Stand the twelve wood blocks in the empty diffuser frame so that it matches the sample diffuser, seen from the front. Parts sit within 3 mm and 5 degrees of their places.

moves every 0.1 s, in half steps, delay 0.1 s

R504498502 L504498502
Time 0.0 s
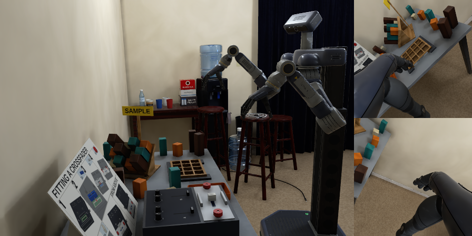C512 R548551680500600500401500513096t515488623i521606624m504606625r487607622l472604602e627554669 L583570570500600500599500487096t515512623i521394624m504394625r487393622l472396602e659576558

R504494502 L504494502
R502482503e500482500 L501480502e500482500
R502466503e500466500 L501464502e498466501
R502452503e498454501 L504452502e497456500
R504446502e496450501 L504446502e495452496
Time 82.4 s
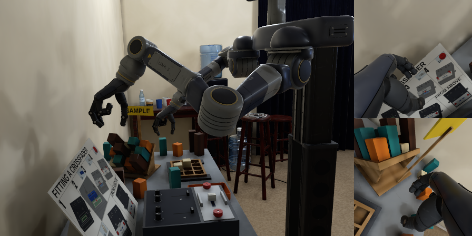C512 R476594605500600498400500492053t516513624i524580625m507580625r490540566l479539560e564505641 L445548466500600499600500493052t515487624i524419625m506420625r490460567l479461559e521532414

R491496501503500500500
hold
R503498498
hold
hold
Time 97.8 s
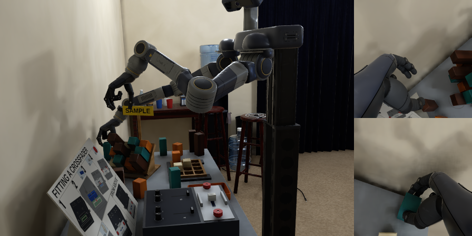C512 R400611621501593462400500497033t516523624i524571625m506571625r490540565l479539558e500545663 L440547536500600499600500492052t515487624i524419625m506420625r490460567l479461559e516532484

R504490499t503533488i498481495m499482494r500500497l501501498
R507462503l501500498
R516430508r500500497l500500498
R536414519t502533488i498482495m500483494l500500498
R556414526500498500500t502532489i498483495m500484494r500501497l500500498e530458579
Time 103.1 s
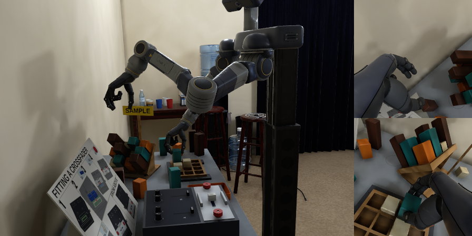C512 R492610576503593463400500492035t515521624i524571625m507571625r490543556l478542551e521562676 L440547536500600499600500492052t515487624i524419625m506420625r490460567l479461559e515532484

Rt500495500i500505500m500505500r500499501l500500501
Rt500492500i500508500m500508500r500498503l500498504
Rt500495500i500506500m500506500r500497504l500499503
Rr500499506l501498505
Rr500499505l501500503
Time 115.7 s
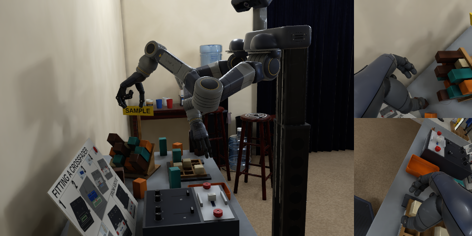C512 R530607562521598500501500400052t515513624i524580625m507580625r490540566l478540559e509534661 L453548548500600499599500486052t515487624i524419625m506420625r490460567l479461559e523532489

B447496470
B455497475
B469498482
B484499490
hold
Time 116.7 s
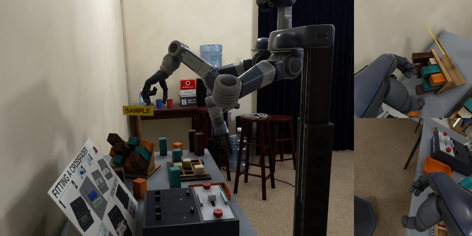C512 R551608571521598498491500400052t515513624i524580625m507580625r490540566l478540559e544534672 L473548563500600499597500477052t515487624i524419625m506420625r490460567l479461559e540532500

hold
hold
hold
R498498504 L503502498500498500500
R484484522500506503500 L514512485500490500500
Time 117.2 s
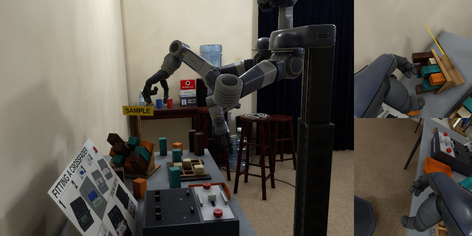C512 R551607571521598498491500400052t515513624i524580625m507580625r490540566l478540559e544534672 L473548563500600499597500477052t515487624i524419625m506420625r490460567l479461559e540532500

R462472543501514504500 L523526471500482500500
R442472559502520506500e521474554 L527540458500474500500
R430476570503524508500e527470557 L528548450500470500500
R424478575501526509500e531472557 L525552445500468500500
R424480575501526509500 L522550445498468501500
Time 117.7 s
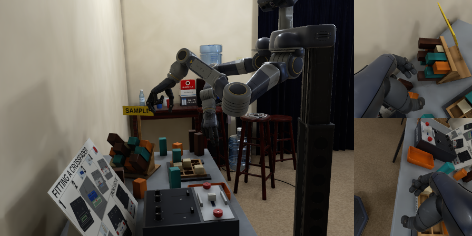C512 R537601584515599496475500403052t515513624i524580625m507580625r490540566l478540559e549529683 L479557553500600500600500498052t515487624i524419625m506420625r490460567l479461559e546539495

R424484575503526508500 L518550443498468501500
R424484575505526506500e527486534 L514550441500468500500
R424486575505526506500e524482530 L507550441499470498500
R422490576504526509500e522488524 L498550442499470498500
R421496575504526509500e518494519 L488552442500468500500
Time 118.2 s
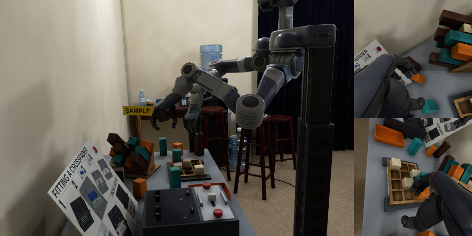C512 R515597605508600496452500412052t515513624i524580625m507580625r490540566l478540559e557523695 L482571537500600500596500527052t515487624i524419625m506420625r490460567l479461559e556548490

R422504573505526506500e511496512 L482550444500468500500
R426518571505524506500e506506505 L472550448500468500500
R434534565505522506500e500518497 L464550454498468501500
R454546546504516505500 L461550459498468501500
R478548524502510503500 L457552464498468501500
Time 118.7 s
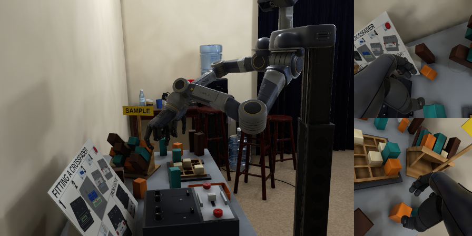C512 R494602624501600499434500425052t515513624i524580625m507580625r490540566l478540559e560524698 L474586523501600500584500555052t515487624i524419625m506420625r490460567l479461559e559553491

R494530509 L454552467500470500500e469496529
L452552471500470500500e463490534
R503500500 L450552475500470503500e459492542
L452554481500470503500e456492549
L461548487498476501500
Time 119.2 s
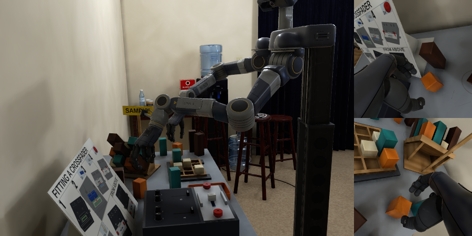C512 R492608626500600500432500427052t515513624i524580625m507580625r490540566l478540559e560528697 L461601515501600500564499577052t515487624i524419625m506420625r490460567l479461559e551553500

L473536490498484501500
L488520497
L499504498500498503500
hold
hold
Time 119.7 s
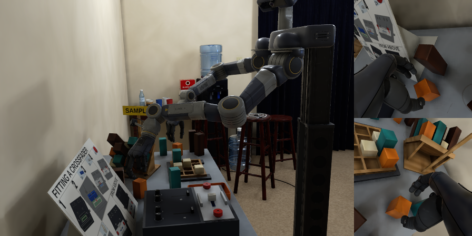C512 R492608626500600500432500427052t515513624i524580625m507580625r490540566l478540559e560528697 L455608513500600500556500583052t515487624i524419625m506420625r490460567l479461559e545552507

L504520502
L502540503t500496500i500504500m500504500
L501544502t500488500i500512500m500511500
L503534500500500500500t500488500i500512500m500511500
L504520499t500490500i500510500m500510500
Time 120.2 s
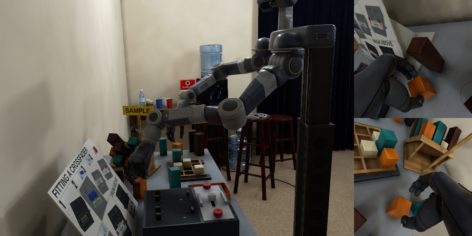C512 R492608626500600500432500427052t515513624i524580625m507580625r490540566l478540559e560528697 L455616513500600500556500583037t515479624i524427625m506427625r490460567l479461559e545554509

Lt500493498i499503499m500502499r500500499
Lt502479494i498508497m500508496r500500497l500499498
Lt503467488i498514495m499514494l501500497
Li498516496r500500497l501499497
L503494500t503467488i498518495m500517494r500500497l501499498
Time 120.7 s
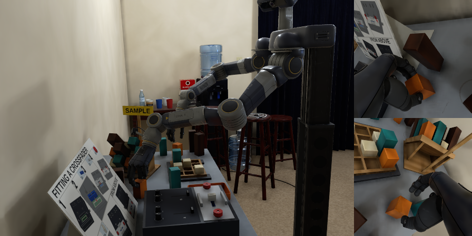C512 R492608626500600500432500427052t515513624i524580625m507580625r490540566l478540559e560528697 L456617513500600500556500583032t515476624i523429625m506429625r490460564l479461557e546555510

L506470501m500517494r500500497l500500498
L508440504500502500500r500500497l500500498
L515416511500508500500e503480470
L527410520500514500500i499518495r500500497l500499498e509482464
L539418531500520500500e517492465
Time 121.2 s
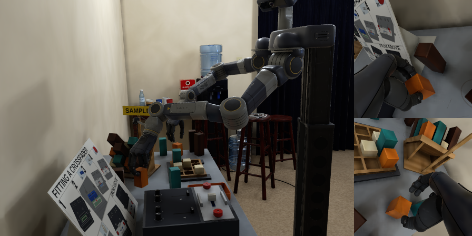C512 R492608626500600500432500427052t515513624i524580625m507580625r490540566l478540559e560528697 L458604515500600500559500581032t515476624i523429625m506429625r491460560l479460554e547553506

L552432541502524499500e522500469
L560450548502530499500t503468488r499499499l500499498e528508470
L566466554500534500500e530514473
L568482557499534498500e532518479
L569492558500536497500t503469489i498517496r500499499e531518485
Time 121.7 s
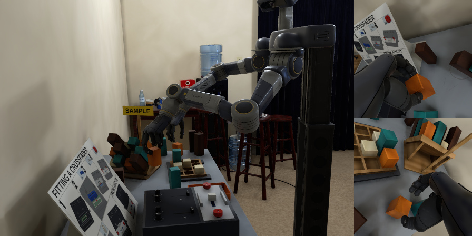C512 R492608626500600500432500427052t515513624i524580625m507580625r490540566l478540559e560528697 L472590527499600500578501562032t515476624i524429625m506429625r490459557l478458551e554554496

L569500558502536499500e534520485
L569508558500536500500
L568514557500536500500m499516494r500498499
L567520555502534499500t502470490i498516496m499515495
L566530554502532499500t502471490e534520495
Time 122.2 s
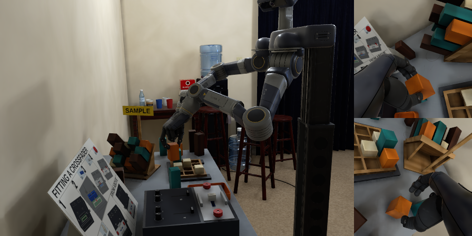C512 R492608626500600500432500427052t515513624i524580625m507580625r490540566l478540559e560528697 L491592543500600499594501533032t515476624i524429625m506429625r490458556l478458551e564560493

L561542550499532498500e534518495
L552558541500528500500e536522499
L541568532502520499500e538524502
L527562520502512499500e528520504
L511548509e518512504
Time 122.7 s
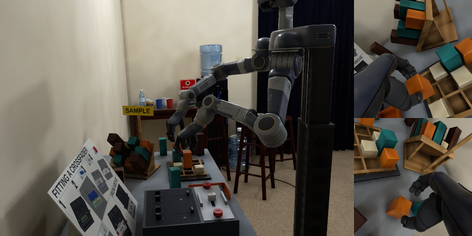C512 R492608626500600500432500427052t515513624i524580625m507580625r490540566l478540559e560528697 L504606554500600500600500510032t515476624i524429625m506429625r490457556l478458551e574566492

L504528502500502500500t503472491i498515496
L503508500
hold
hold
hold
hold
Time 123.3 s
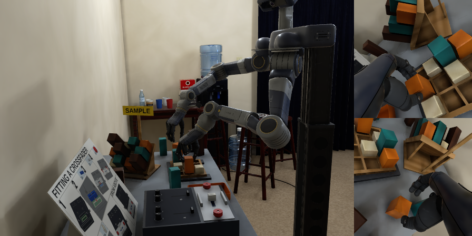C512 R492608626500600500432500427052t515513624i524580625m507580625r490540566l478540559e560528697 L505611555500600500600500508032t515476624i523429625m506429625r490457556l478458551e577568492

L502498499
L502498496
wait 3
L502500503
L502502503t501472491m500514495
L502504503500502500500
